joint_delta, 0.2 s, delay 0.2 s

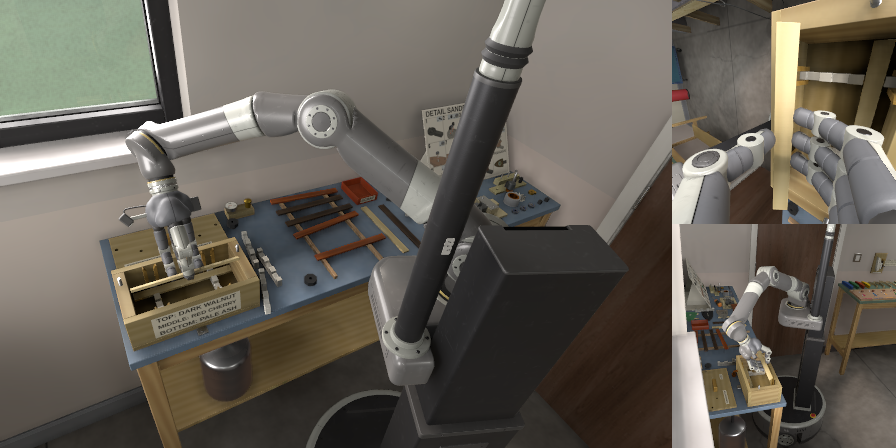R joints -56 57 21 61 -27 108 13, 203 588 146, -52 -23 -82, 76 30 -57, 18, tips 0 -22 175, 30 19 178, 0 19 178, -30 19 178. Torso joints 820. Base. Camera -500 416 866, 75 -17 -63, -13 -99 11

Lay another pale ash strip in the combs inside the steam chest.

R503511501500507491499485t500507498i500497499m500497499r500497499 B500500500
